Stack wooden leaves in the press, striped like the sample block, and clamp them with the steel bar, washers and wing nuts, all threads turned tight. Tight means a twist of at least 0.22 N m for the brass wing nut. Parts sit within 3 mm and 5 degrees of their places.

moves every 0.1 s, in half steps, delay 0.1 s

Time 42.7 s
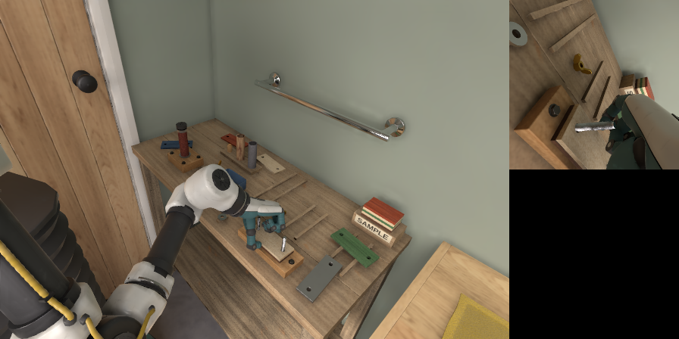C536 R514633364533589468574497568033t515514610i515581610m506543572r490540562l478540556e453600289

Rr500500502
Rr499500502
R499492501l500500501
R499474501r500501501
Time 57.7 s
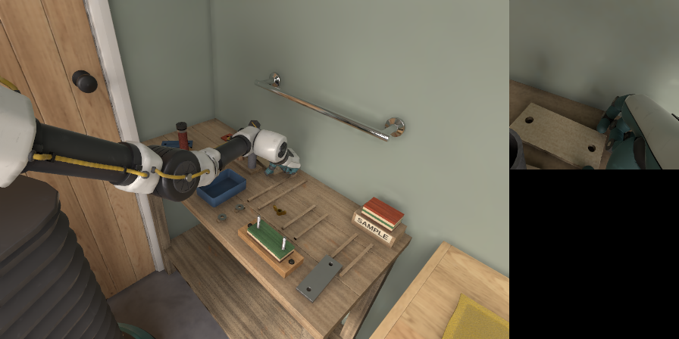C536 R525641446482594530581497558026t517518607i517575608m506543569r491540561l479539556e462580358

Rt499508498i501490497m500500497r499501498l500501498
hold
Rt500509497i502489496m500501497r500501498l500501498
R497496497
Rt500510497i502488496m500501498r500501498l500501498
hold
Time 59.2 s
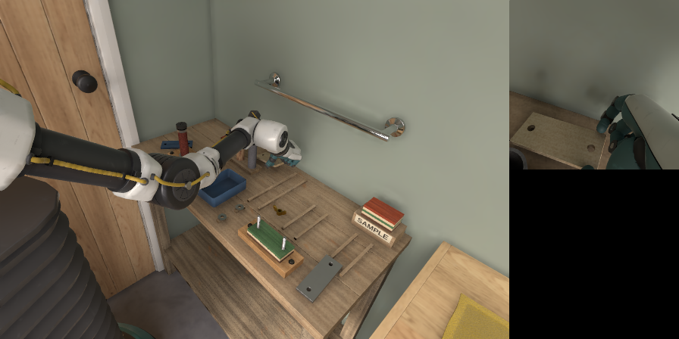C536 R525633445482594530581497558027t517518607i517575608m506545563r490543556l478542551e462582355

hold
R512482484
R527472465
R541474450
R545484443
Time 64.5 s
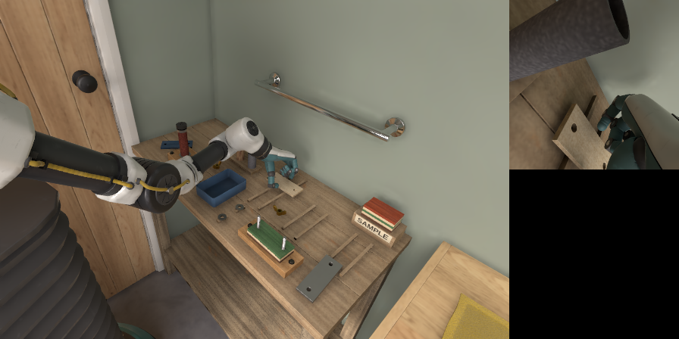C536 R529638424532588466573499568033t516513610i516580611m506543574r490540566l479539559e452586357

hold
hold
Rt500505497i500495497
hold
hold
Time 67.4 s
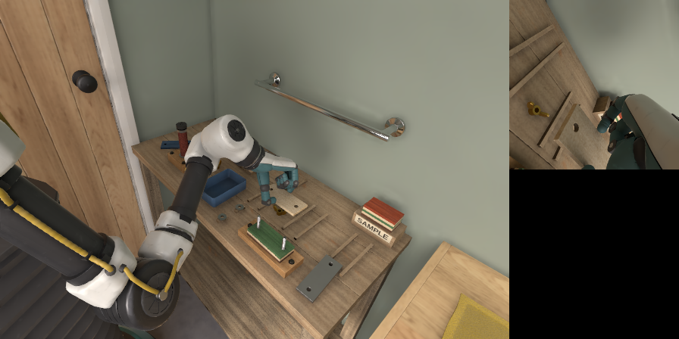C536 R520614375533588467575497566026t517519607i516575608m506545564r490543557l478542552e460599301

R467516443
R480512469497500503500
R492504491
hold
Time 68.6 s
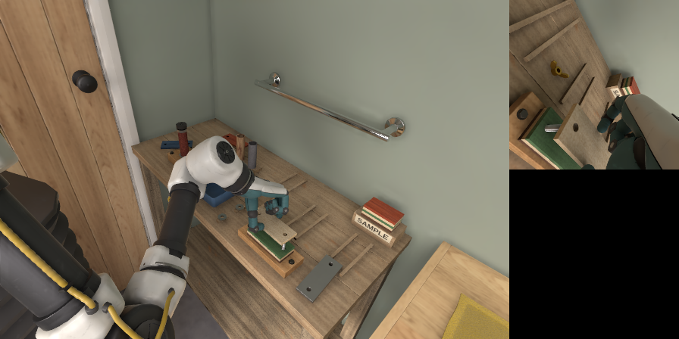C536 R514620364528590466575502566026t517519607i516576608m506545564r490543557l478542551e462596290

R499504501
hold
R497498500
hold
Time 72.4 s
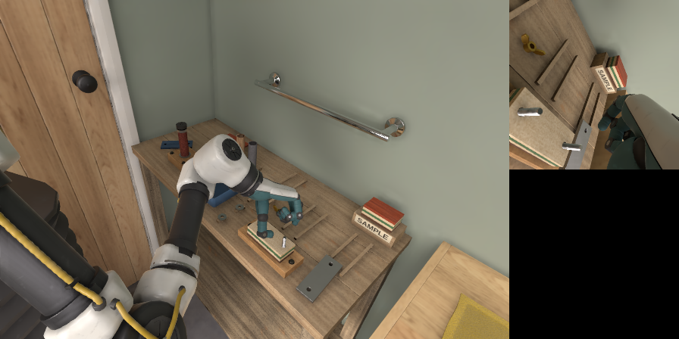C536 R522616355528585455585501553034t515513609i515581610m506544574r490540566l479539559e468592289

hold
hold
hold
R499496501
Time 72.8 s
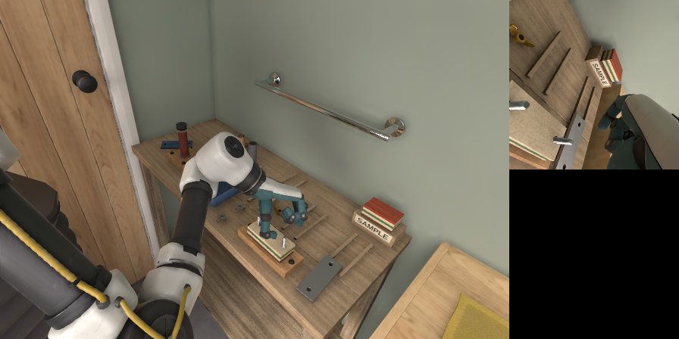C536 R522615354527584454585501552034t515513609i515581610m506544574r490540566l479539559e469591288

R499488501e500490500
R499472501e499478501
R499456501e497464500
R497446500e500456500
R497446500e500454500
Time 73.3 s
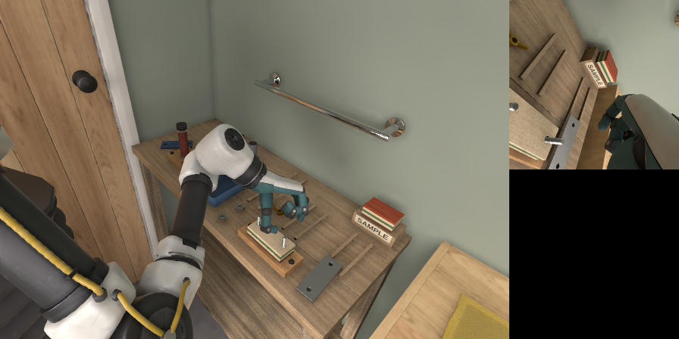C536 R522608354527584454585501552034t515513609i515581610m506544574r490540566l479539559e469585289

R499452501e497456500
R499456501e496458501
R499456501e496458498
R497456500e497458500
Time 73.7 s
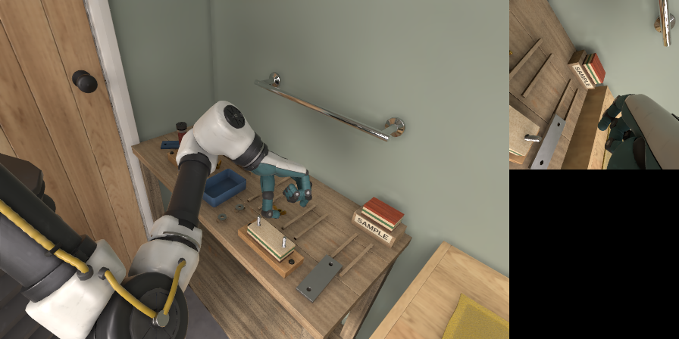C536 R522598354527584454585501552034t515513609i515581610m506544574r490540566l479539559e468576290

R499458501e496458498
R499466501e492460500
R499482501e492474500
hold
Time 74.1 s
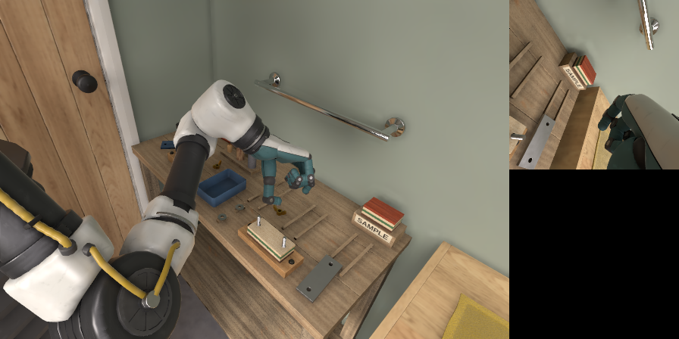C536 R522590354527584454585501552034t515513609i515581610m506544574r490540566l479539559e466568290

hold
hold
hold
R514508498500506497500
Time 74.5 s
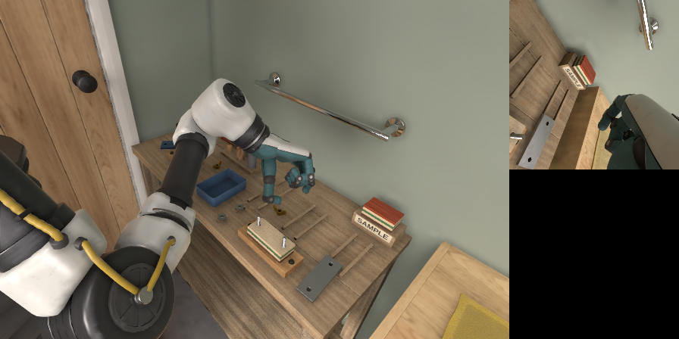C536 R522591354527584454585501552034t515513609i515581610m506544574r490540566l479539559e466569290

R531524496500514497500
R547538492501520499500
R556544490501522499500
R557546489501522499500
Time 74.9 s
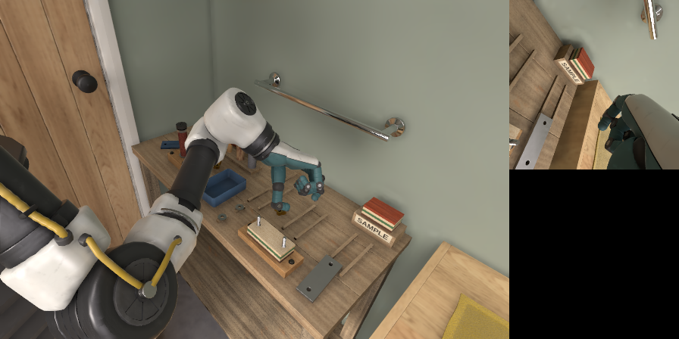C536 R530598353523584451591500542034t515513609i515581610m506544574r490540566l479539559e467569293

R554542488501520499500
R544534489501516499500
R532526490501514499500
R514512495
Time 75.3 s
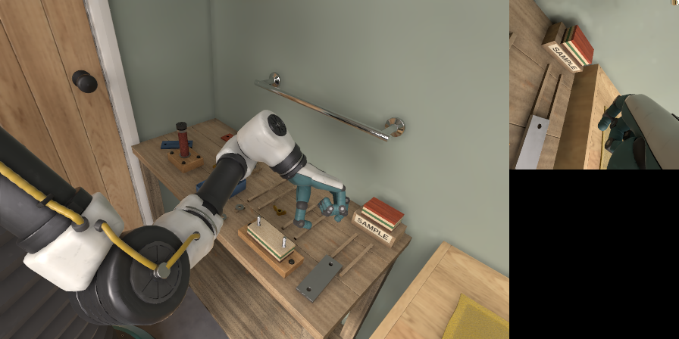C536 R541607350516585449596499529034t515513609i515581610m506544574r490540566l479539559e469568299

hold
hold
R497496500
hold
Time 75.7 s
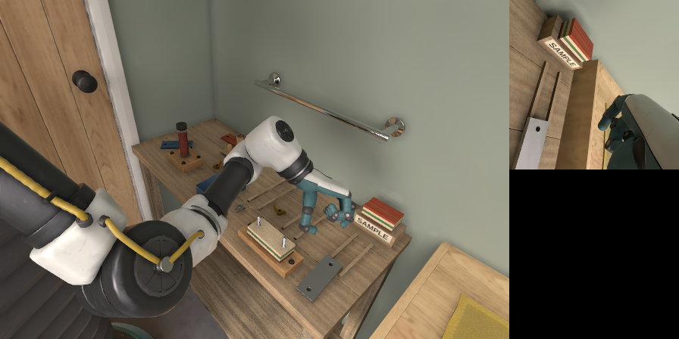C536 R542608350515585449596499527034t515513609i515581610m506544574r490540566l479539559e469568299

hold
B501500503
B503500510
B505501521
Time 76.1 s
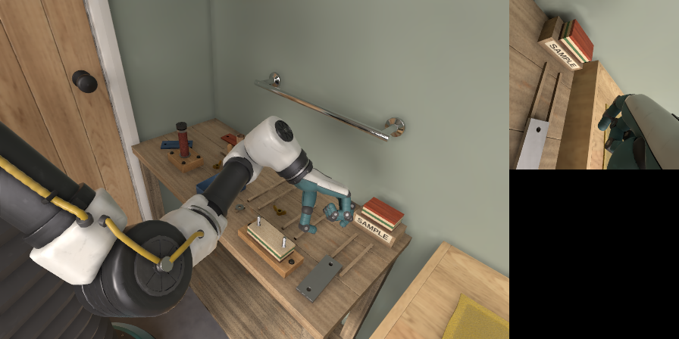C536 R542608352516585449596499529034t515513609i515581610m506544574r490540566l479539559e469568300

B508502533
B511503544
B513503553
B515504561
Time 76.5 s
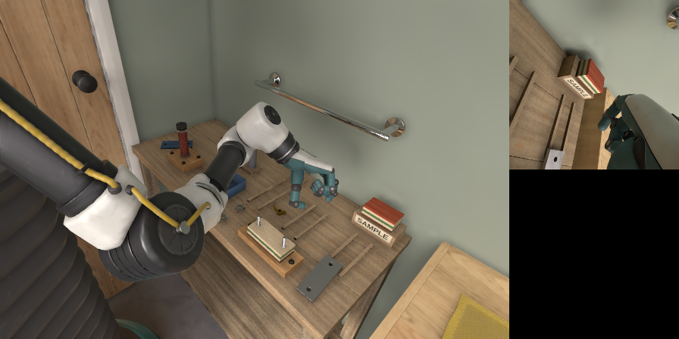C536 R536608377522585452592499540034t515513609i515581610m506544574r490540566l479539559e471568316

B517504567
B518504572
B518505576
B519505579
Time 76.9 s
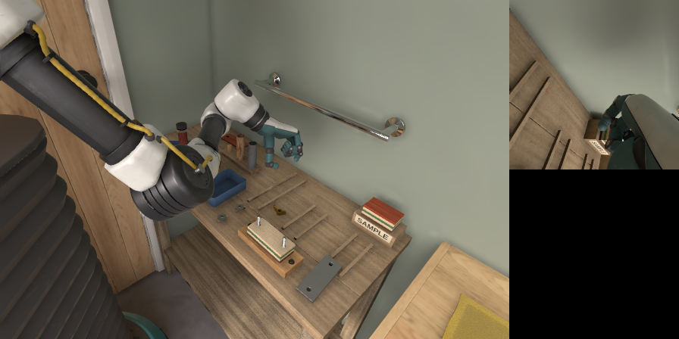C536 R521608418532585458581499559034t515513609i515581610m506544574r490540566l479539559e469568345

B519505578
B519505578
B518505574
B517504568
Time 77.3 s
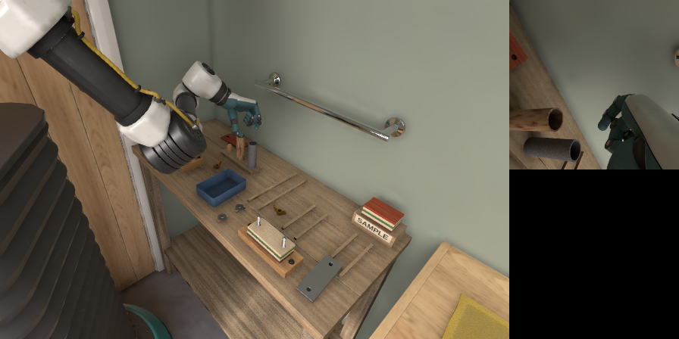C536 R494608457541585466565499576034t515513609i515581610m506544574r490540566l479539559e461568374

R500496498 B516503562
B513503554
B511503546
B509502536
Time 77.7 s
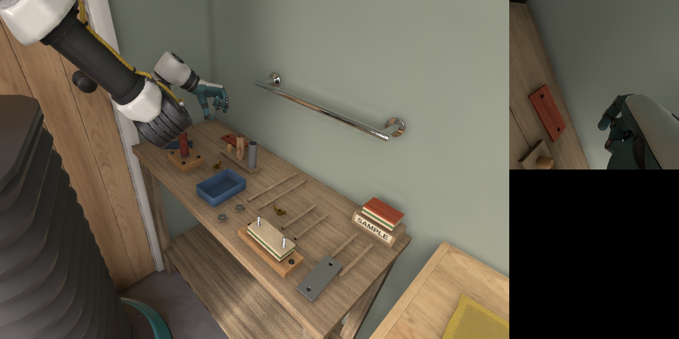C536 R470608481546585473551499586034t515513609i515581610m506544574r490540566l479539559e451568393

B506501525
B503501513
hold
hold
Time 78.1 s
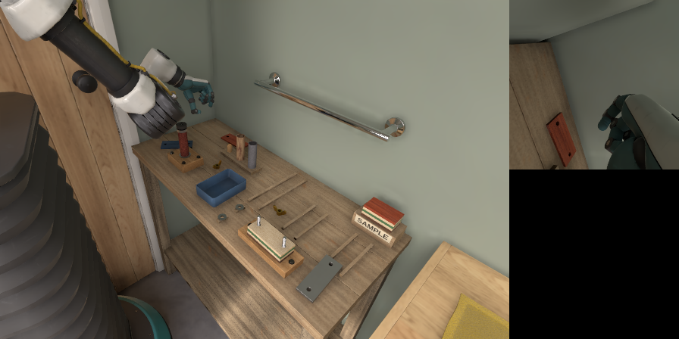C536 R462608487547585476547499588034t515513609i515581610m506544574r490540566l479539559e448568399

hold
hold
hold
hold
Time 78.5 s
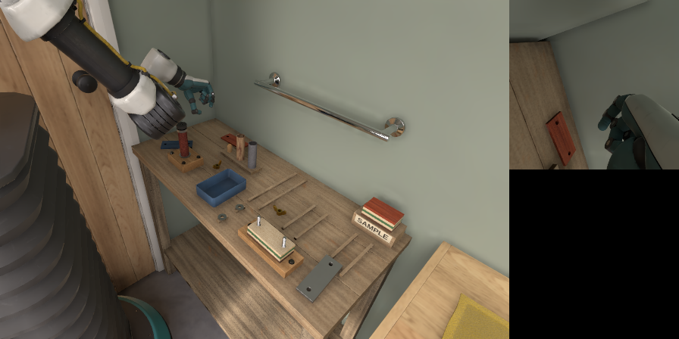C536 R462608486547585476547499588034t515513609i515581610m506544574r490540566l479539559e448568398

R520514499500504500500
R544532499502510500500
R560550506502516502500
R565560516504520504500
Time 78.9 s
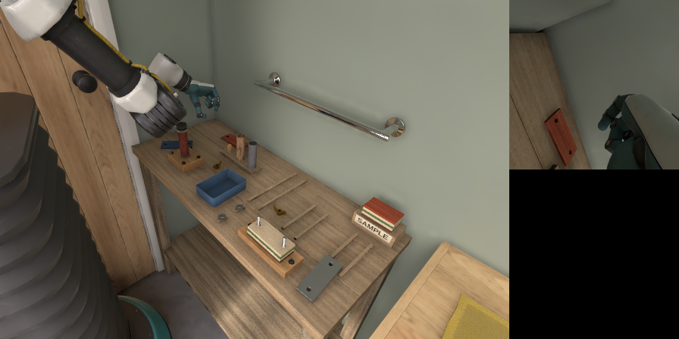C536 R470615487545585473553499585034t515513609i515581610m506544574r490540566l479539559e449567400

R565564522504524504500
R561564522504526504500
R547554517504522504500
R535540510506516504500
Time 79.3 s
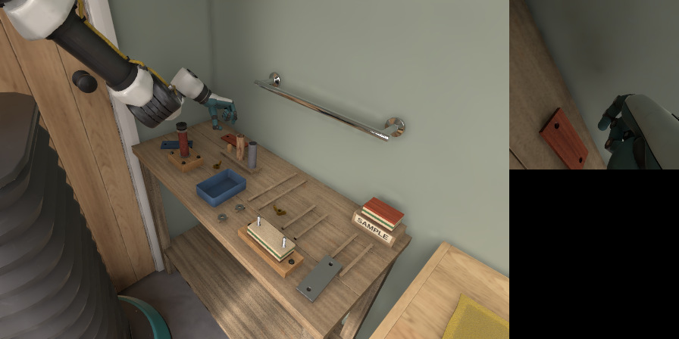C536 R483629491536587467567500574034t515513609i515581610m506544574r490540566l479539559e442565410

R520522503504510502500
hold
hold
hold
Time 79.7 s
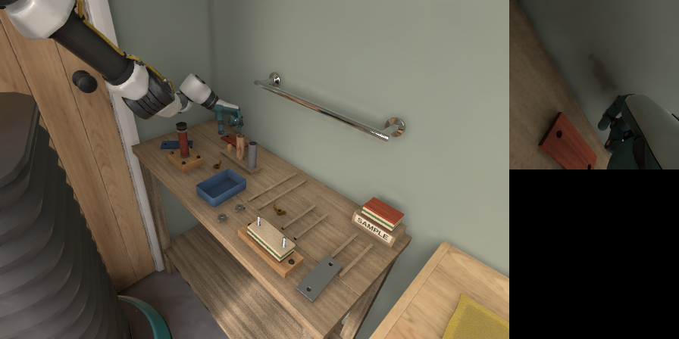C536 R486632492534588467570499571034t515513609i515581610m506544574r490540566l479539559e439564414

hold
hold
R498496496
hold
hold
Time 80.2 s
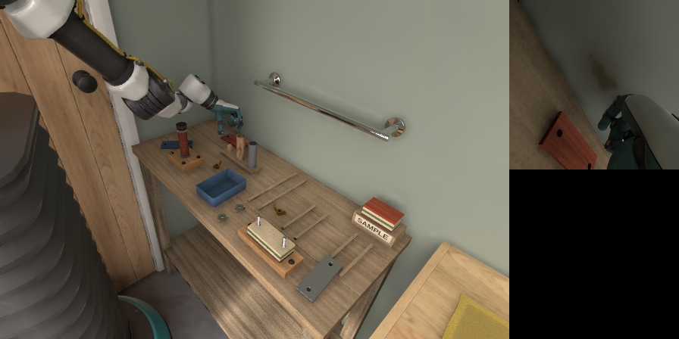C536 R485632492534588467570499571034t515513609i515581610m506544574r490540566l479539559e439564413

hold
R498508500
R498522502502500500500
R496528500
R498524500
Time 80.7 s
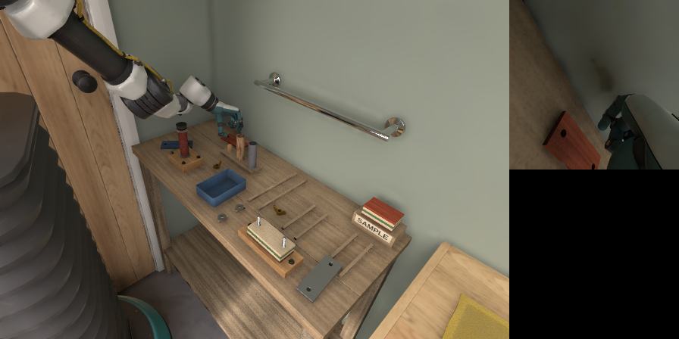C536 R485636492534588468570499571034t515513609i515581610m506544574r490540566l479539559e436564416

R498520498
R498516498
hold
R498498498
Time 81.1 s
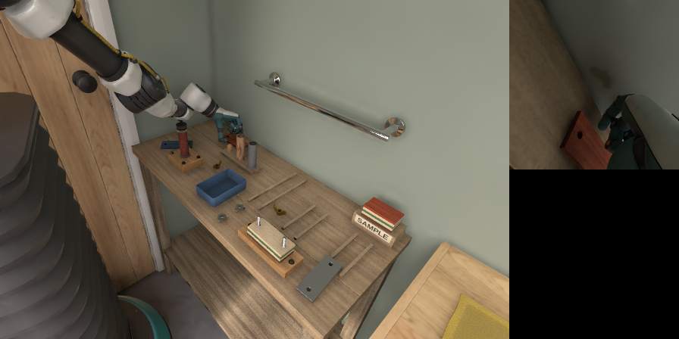C536 R485641492534588468570499571034t515513609i515581610m506544574r490540566l479539559e432562420

hold
Rt501505497i501495497
hold
Rt501505498i501496498
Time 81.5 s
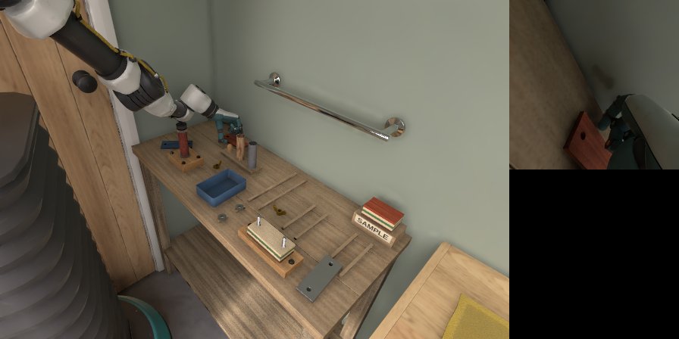C536 R485641493534588468570499571030t516516608i516578609m506544574r490540566l479539559e432562420

Rt501505499i501495499
Ri501495500
Rt500502499i500497499
Rt500505498i501495498m500500498r500500498l500500498
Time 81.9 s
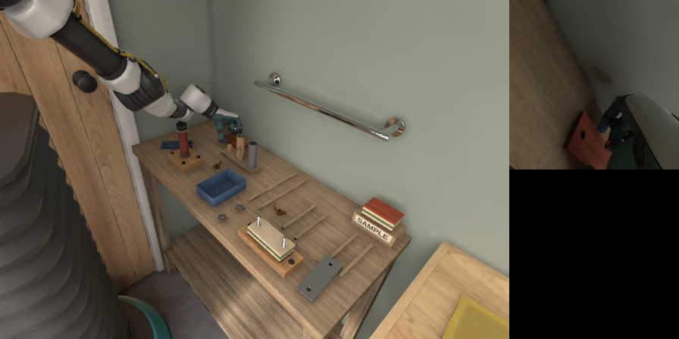C536 R485641493534588468570499571026t516518607i516575608m506544574r490540566l479539559e432562420

Rt500506499i501494498m500500497r500500497
Rt500507499i501493498m500500497r500500497l501500497
Ri501492498m500500497r500500497
Rt500508498i501491497m500500497l500501498
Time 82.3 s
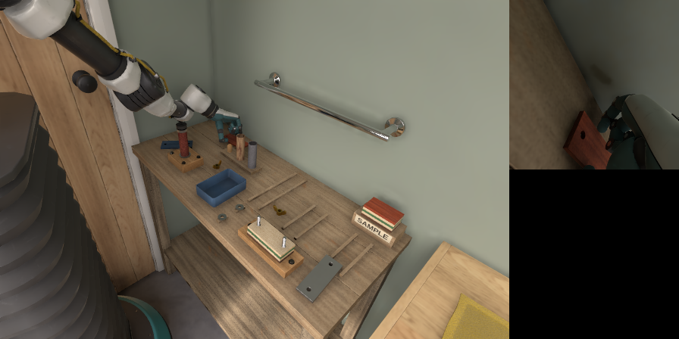C536 R485641493534588468570499571026t516518607i516575608m506544569r490540562l479540556e432562420

Rr500501498
Rt501510497i502490497m500500498l500501498
R498494496
Rt501511497i502489497m500500498r500501498
R500486496
R500476496t500512497i501487496l500500499
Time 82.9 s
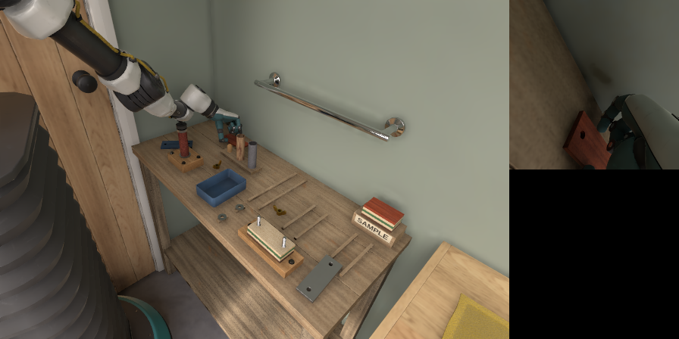C536 R485640492534588468570499571026t516519607i517576608m506544567r490542560l479541554e433563419

R498462496500498500500
R492452495500496500500t501513496i502486495m500501499r499500499
R476444494498488500500
R460440491498480498500t502515495i503485494m500500498r500501498l500501499
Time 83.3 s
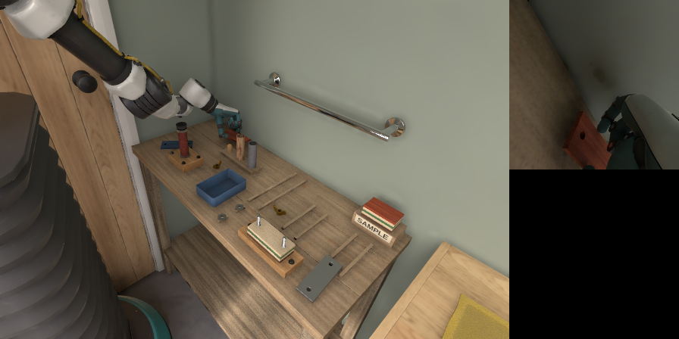C536 R485633492535588469569499573026t516519607i516575608m506544566r490542558l478541553e440565411

R445438486498474498500
R435436482498470498500
R427434479498468496500t501516495i502483493m500501499l500500499
R423436477500468496500
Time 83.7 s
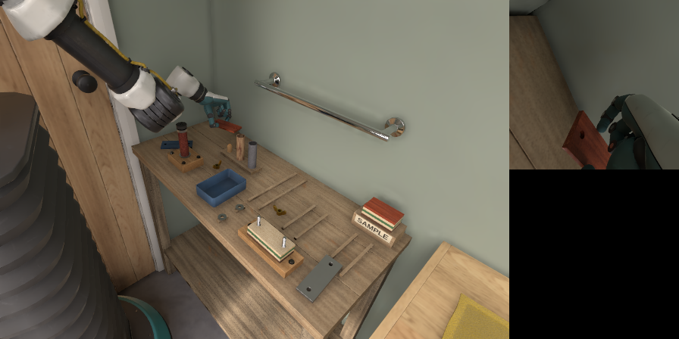C536 R473620490542587476553498585026t517519607i517576608m506544564r490543557l478542552e449567399

R425438477500470498500
R429440477500472498500
R439446480500476498500
R451456483500480498500
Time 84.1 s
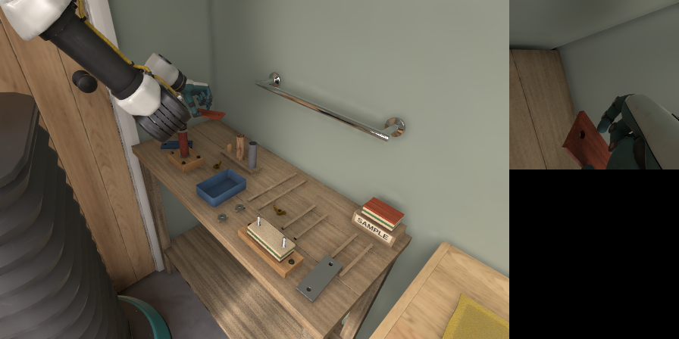C536 R458608485548586486533497594026t517519607i516575608m506545563r490543557l478541551e453568392

R471474490
R486488495500496500500
R496496500
hold
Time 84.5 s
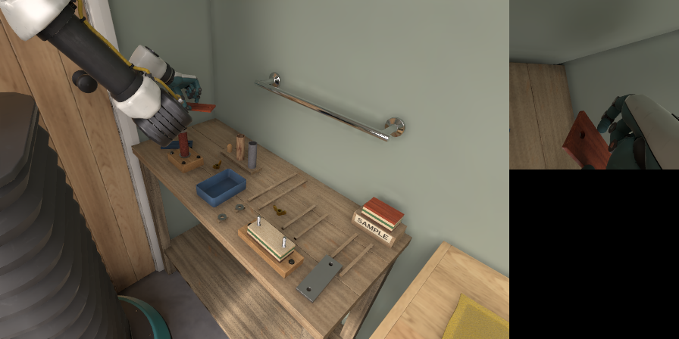C536 R453603483550586490526496596026t517519607i516575608m506545563r490543557l478541551e453568390

hold
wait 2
R498498502
hold
hold
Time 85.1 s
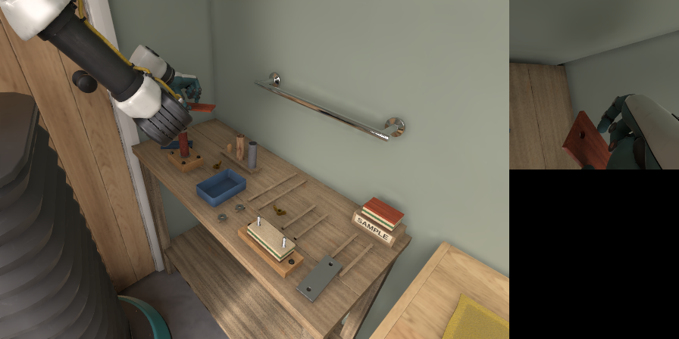C536 R453603484550586490526497596026t517519607i516575608m506545563r490543557l478541551e453568391

hold
B500500497
B501499490
B501499481
B502498471
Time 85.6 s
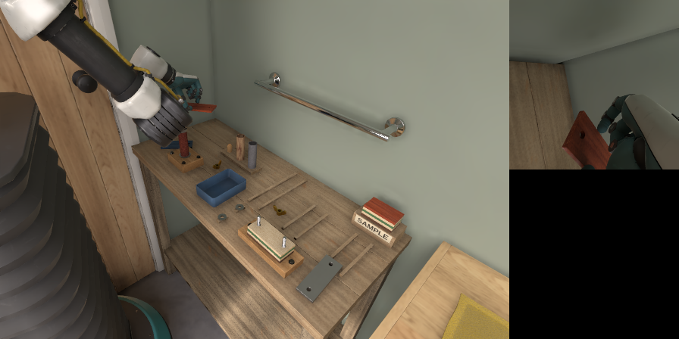C536 R456603482550586489528496596026t517519607i516575608m506545563r490543557l478541551e454568389

B502498463
B503497455
B503496447
B503496440
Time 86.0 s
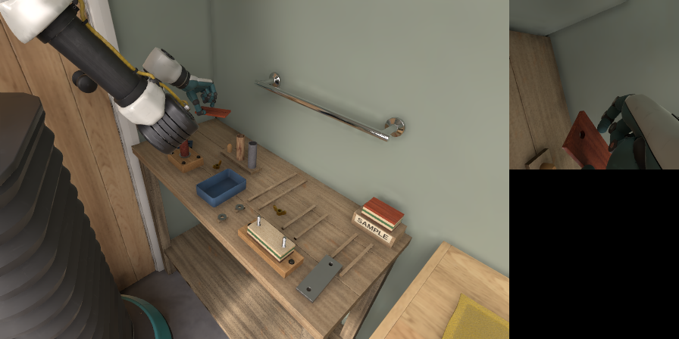C536 R472603472548586483539497592026t517519607i516575608m506545563r490543557l478541551e460568379

B504496434
B504496428
B504495425
Rt500517494m500500499r499500499 B504495422
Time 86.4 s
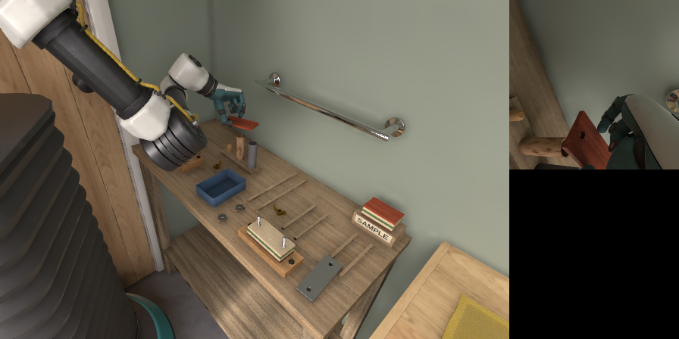C536 R497604451543586473557497582026t517519607i516575608m506545563r490543557l478541551e466568361

B505494419
B505494417
B505495419
B504495420
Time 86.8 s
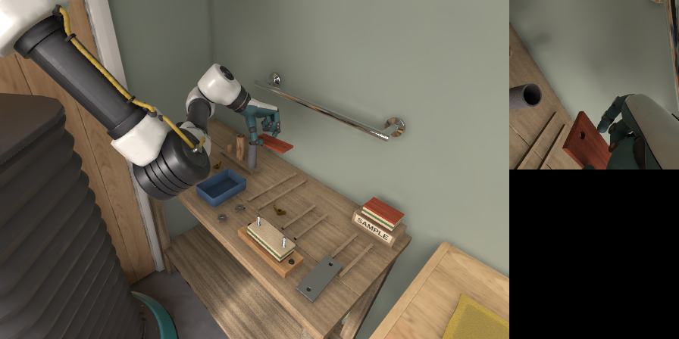C536 R520604420535586464575497566026t516519607i516576608m506545562r489543556l478541551e468568340

B504495422
B504495426
B504496430
B504496435
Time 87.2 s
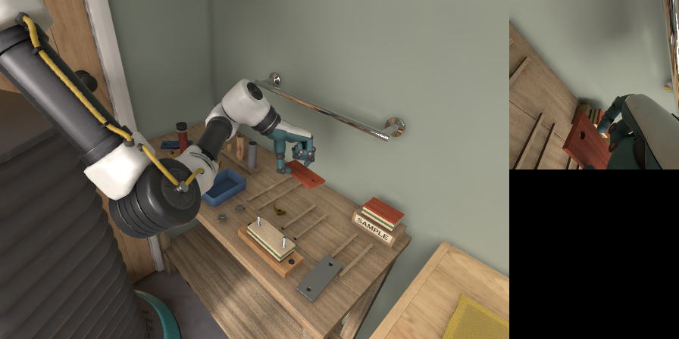C536 R534604386526586457589497546026t516519607i516576608m506545562r489543556l478541551e465568321

R497496503 B504496440
B503496447
B503497454
B502498463
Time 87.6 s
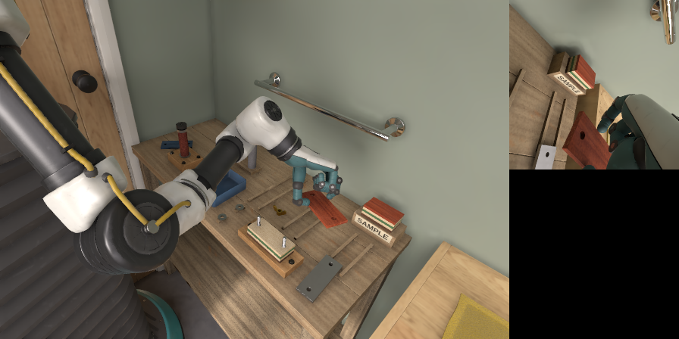C536 R540603359518586453595497530026t516519607i516576608m506545562r489543556l478541551e461568308

B502498472
B501499481
B501500489
hold
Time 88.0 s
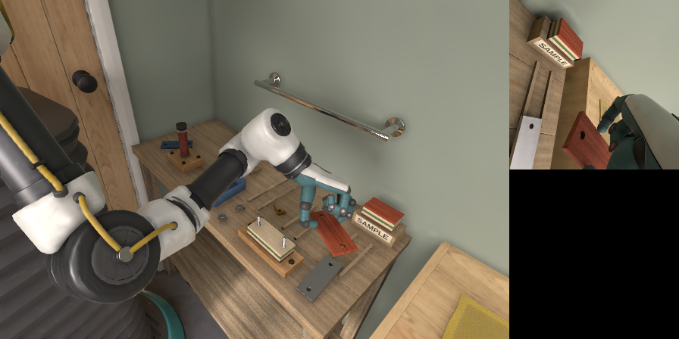C536 R540603347514586451597497523026t516519607i516576608m506545562r489543556l478541551e458568303

hold
hold
hold
R480502513500490500500
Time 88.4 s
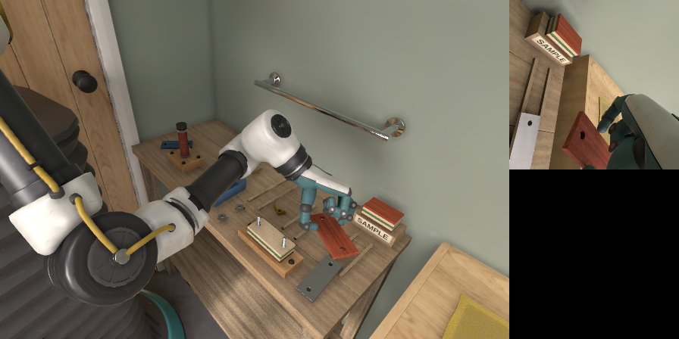C536 R540603347514586451597497523026t516519607i516576608m506545562r489543556l478541551e458568303

R459508528500482500500
R442516539499474502500
R437522543501470503500
R435524544501468503500
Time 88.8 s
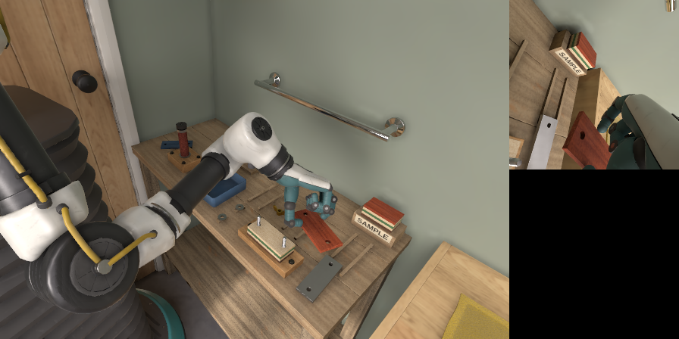C536 R530607354522586455592498539026t516519607i516576608m506545562r489543556l478541551e449573303

R435524544501468503500
R436528542502468504500
R442530539503470502500
R451532533503476502500
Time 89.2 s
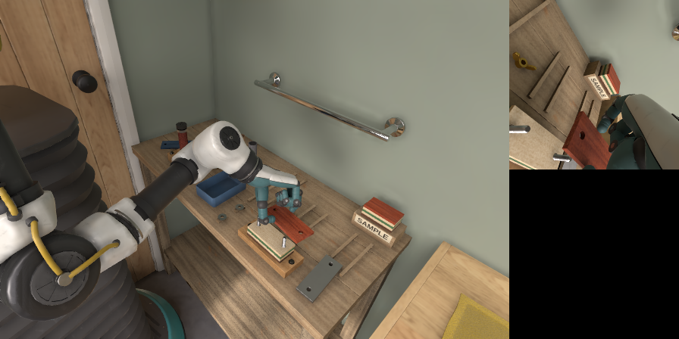C536 R517613363530587461580499559026t516519607i516576608m506545562r489543556l478541551e435578305

R464528524502482504500
R480516513
hold
hold
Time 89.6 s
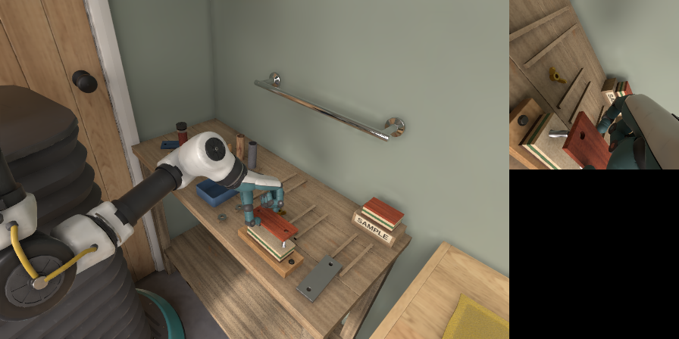C536 R512617366532588465575499566026t516519607i516576608m506545562r489543556l478541551e429579306

hold
hold
R499504502503500502500
R498512503507502504500
R498514503
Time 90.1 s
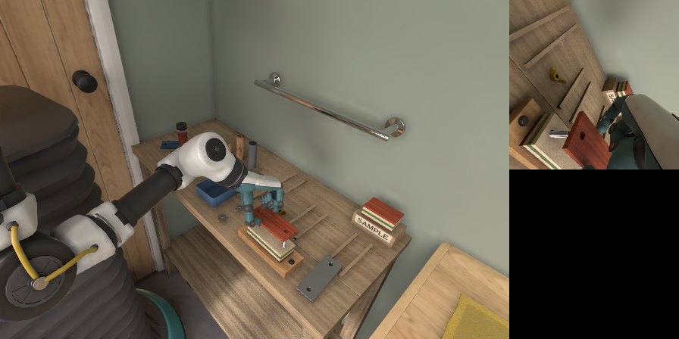C536 R512619366530589466576499565026t516519607i516576608m506545562r489543556l478541551e430579305

R499512502
R499510502
R499508502
hold
